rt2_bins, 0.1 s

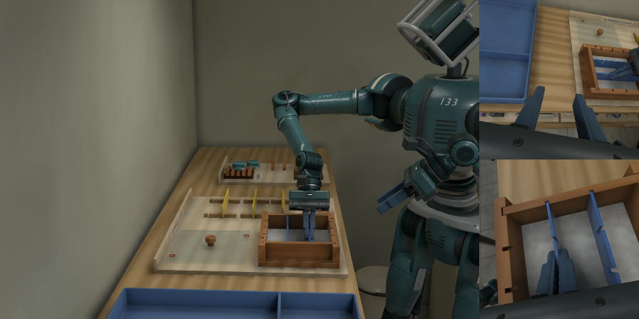R 465 -96 63, 36 45 -82, 78 -62 0, 3. L 489 185 240, 50 -57 -65, -75 -66 0, 40. Base. Camera 1451 1065 702, -53 -80 -27, -83 55 -2

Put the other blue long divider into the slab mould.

0 128 128 128 128 128 128 220 128 128 128 128 128 128 161 128 128 128
